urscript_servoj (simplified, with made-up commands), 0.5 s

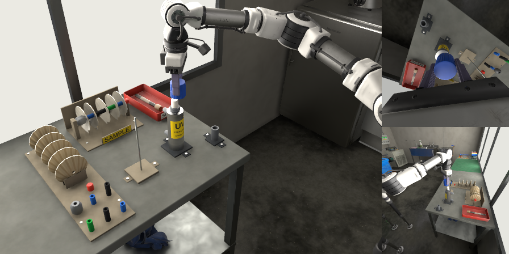R joints 25 102 -81 74 -79 101 -156, 818 138 1030, -1 1 -100, -46 89 2, 45. Torso joints 614. Base. Camera 258 874 1572, 46 -66 -60, -82 -57 -1
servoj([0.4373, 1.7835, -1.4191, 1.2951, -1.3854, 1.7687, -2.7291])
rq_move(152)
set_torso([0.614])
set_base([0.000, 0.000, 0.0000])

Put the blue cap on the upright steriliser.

servoj([0.4265, 1.7212, -1.4637, 1.2651, -1.4452, 1.7147, -2.8874])
rq_move(175)
set_base([0.000, 0.000, -0.0003])
